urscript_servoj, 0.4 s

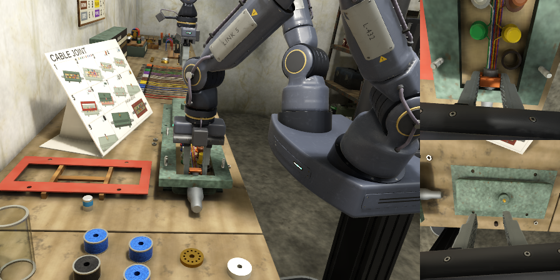R joints 59 14 40 96 -30 68 -10, 390 -435 219, 0 0 -100, 0 -100 0, 38. L joints -16 47 7 104 -36 43 -48, 435 52 65, 0 0 -100, -99 14 0, 30. Torso joints 586. Base. Camera 601 729 427, -25 -89 -38, -97 24 9
servoj([1.0309, 0.2525, 0.6951, 1.6786, -0.5307, 1.1828, -0.1789]) # right
rq_move(167) # right
servoj([-0.2758, 0.8213, 0.1192, 1.8076, -0.6306, 0.7514, -0.8321]) # left
rq_move(186) # left
set_torso([0.586])
set_base([0.000, 0.000, 0.0000])

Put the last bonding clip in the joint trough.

servoj([1.0259, 0.2584, 0.6946, 1.6718, -0.5344, 1.1881, -0.1755]) # right
servoj([-0.2727, 0.8658, 0.1006, 1.8045, -0.6499, 0.7085, -0.8197]) # left
rq_move(212) # left
set_torso([0.584])
set_base([0.000, 0.000, -0.0001])
